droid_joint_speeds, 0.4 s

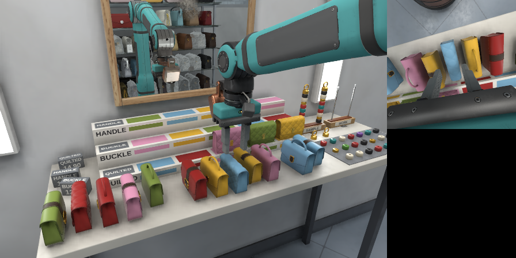R joints 0 -5 112 0 73 3, 598 -2 115, 0 0 -100, 6 100 0, 42. Base. Camera 77 345 436, 84 -37 -40, -41 -91 -1

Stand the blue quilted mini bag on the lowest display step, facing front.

[0.00, 0.02, 0.09, 0.00, -0.10, -0.02, 0.59, 0.000, 0.000, 0.000]
